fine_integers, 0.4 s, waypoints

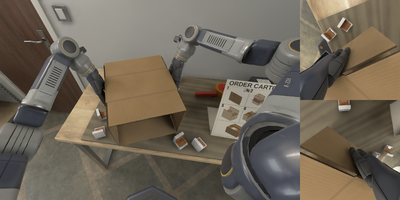R 529 -220 259, 3 91 -41, -20 -40 -89, 29, tips 56 104 74, 27 143 97, 4 153 102, -18 145 97, -40 123 85. L 551 -43 260, -17 -89 -41, 11 -43 89, 29, tips 55 -104 74, 26 -143 97, 4 -153 102, -18 -145 98, -40 -123 85. Base. Head -20 50. Camera 107 -27 679, 60 -22 -77, -34 -94 0
52908,-21970,25931,-19860,2220,992,2915,5581,10408,7406,2661,14311,9695,443,15336,10195,-1785,14488,9732,-4017,12263,8526,55069,-4322,25999,20033,17,-2473,2923,5521,-10396,7410,2636,-14326,9687,424,-15312,10170,-1790,-14467,9792,-3980,-12315,8527,0,0,0,-3498,8724

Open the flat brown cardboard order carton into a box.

52958,-21524,26050,-19584,2199,996,1394,5537,10385,7412,2661,14018,10051,331,14628,10936,-1766,14325,9920,-4020,12271,8515,54951,-4813,26067,19766,59,-2447,1412,5536,-10439,7420,2662,-14023,9983,424,-14712,10770,-1790,-14268,9992,-4062,-12267,8535,787,1597,-464,-3518,8722
